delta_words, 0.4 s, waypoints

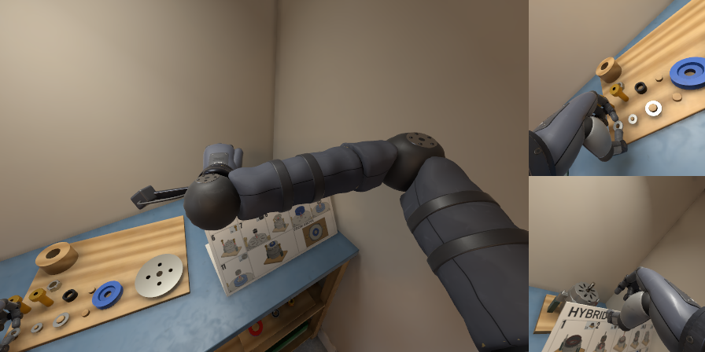R -103 293 395, -6 82 57, -8 -58 81, 20, tips 15 22 124, 15 71 125, 6 43 74, -10 41 66, -22 39 59. L -566 572 167, 0 100 1, 41 0 -91, 9, tips 17 -27 107, 18 -57 109, 6 -44 64, -10 -42 57, -22 -41 53. Base. Camera 615, 0 60 80, 100 0 0

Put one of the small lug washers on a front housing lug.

R right 0 tipnear 1 open 1t500500500i500500500m500500499r500500500l501500499 L right 32 up 47 away 39 tipaway 0 close 4t500498499i501505498m500500501r500500500l500500501 B500500499
